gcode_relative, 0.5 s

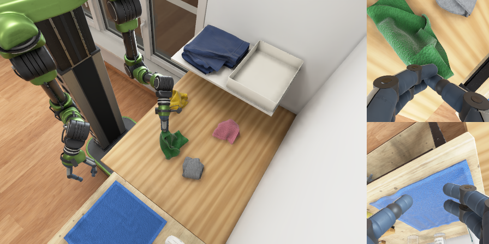R 376 -362 231, 40 -11 -91, 33 94 4, 37, tips 0 -27 146, 12 27 146, -12 27 146. L 467 45 208, 21 -22 -95, 63 -71 31, 0, tips 0 4 145, 12 3 144, -12 -7 148. Base. Camera 870 -376 1241, -30 43 -85, 77 64 5

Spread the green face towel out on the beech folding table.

T2 G91 G1 X-30.7 Y-38.0 Z-45.6 A2.4 B2.6 C-2.5 S0.0
